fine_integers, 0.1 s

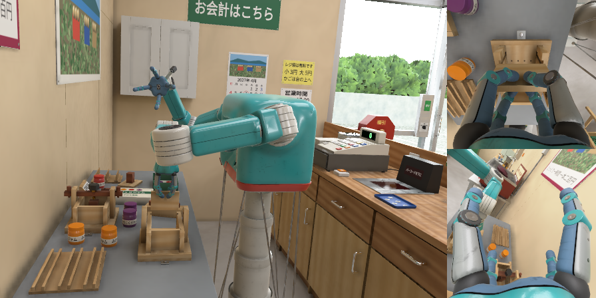R 392 -156 1277, 21 98 -7, 97 -21 -13, 126, tips 0 -73 123, 72 0 123, 0 72 123, -72 0 123. L 346 70 936, 0 0 -100, -71 -71 0, 14, tips 0 13 122, 14 0 122, 0 -14 122, -14 0 123. Base. Camera 389 1289 1332, -18 -97 -19, -98 17 6
39201,-15569,127733,-14670,-10414,-12340,12610,0,-7256,12322,7236,0,12328,0,7237,12328,-7237,0,12328,34610,7026,93612,-29003,12005,19,1379,0,1327,12199,1412,0,12184,0,-1392,12175,-1363,0,12251,0,0,0

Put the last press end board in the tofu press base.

39216,-15556,127724,-14666,-10419,-12346,12610,0,-7253,12323,7235,0,12329,0,7235,12329,-7235,0,12329,34599,7005,93082,-28893,11959,13,0,0,-826,10734,-1537,0,9987,0,1534,10030,1813,0,9907,-2,0,-5
